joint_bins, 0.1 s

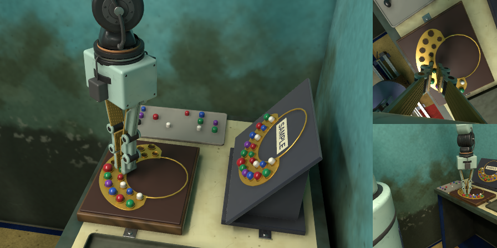R joints -20 56 109 0 15 -33, 712 243 55, 0 0 -100, 80 -61 0, 10. Torso joints 229. Camera 933 -467 639, -11 83 -55, 99 15 3

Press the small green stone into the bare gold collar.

128 127 128 126 129 131 36 128
